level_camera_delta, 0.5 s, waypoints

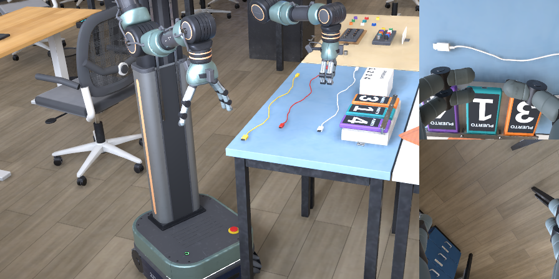R -56 606 1372, 0 100 0, 81 0 58, 126, tips 0 -75 146, 12 74 147, -12 74 147. L 360 701 1777, -1 100 0, 40 0 92, 28, tips 0 23 129, 12 -22 131, -12 -22 131. Base. Camera 839, -3 45 89, 100 7 0

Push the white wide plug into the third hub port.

R500500500 L481534466499569500499t500500500i500500500m500500500 B500500500
